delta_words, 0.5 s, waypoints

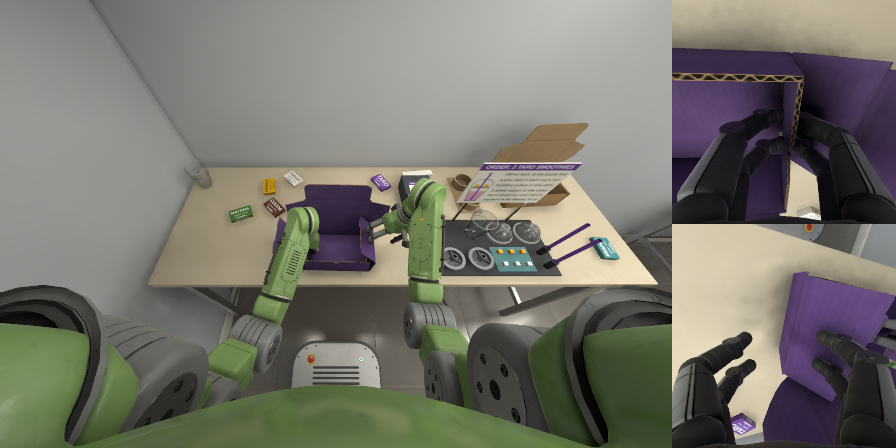R 157 677 389, -30 95 8, -94 -28 -18, 71, tips 18 -43 147, 18 44 146, -18 42 146, -18 -43 147. L -110 760 387, -7 98 18, -100 -7 1, 0, tips 18 7 146, 18 -5 145, -18 -4 143, -18 8 146. Base. Head 0 57. Camera 788, 0 84 55, 100 0 0

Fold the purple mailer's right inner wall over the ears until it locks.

R left 67 down 22 away 7 tipaway 9 ccw 1 tipleft 2 open 1t500500500i500501500m500502500r500500500 L left 1 down 16 near 2 tipnear 1t501473482i500537473m500533478r500459472 B500500500
